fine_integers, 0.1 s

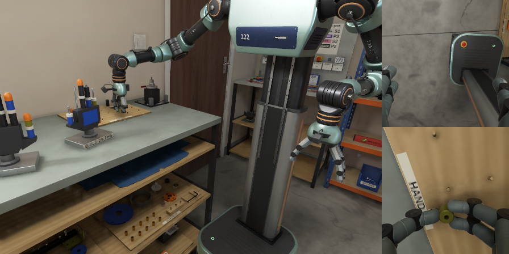R 388 -559 879, 0 -5 -100, -8 -100 5, 9, tips 0 -15 130, 12 11 131, -12 11 131. L 151 261 862, 0 0 -100, 0 -100 0, 126, tips 0 75 145, 12 -74 147, -12 -74 147. Base. Camera 892 443 1226, -65 -67 -36, -72 69 4
38798,-55927,87946,30867,-1253,-13,893,0,-1479,13021,1152,1104,13129,-1151,1144,13125,15061,26119,86180,-31400,7,35,12610,0,7514,14545,1152,-7406,14654,-1152,-7406,14654,0,0,0

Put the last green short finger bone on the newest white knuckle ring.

41118,-55323,91239,30890,-850,-6,0,0,-979,12621,1151,804,12829,-1152,744,12825,15056,26123,86180,-31402,6,43,12610,0,7515,14544,1152,-7410,14652,-1151,-7410,14652,9,1,-1
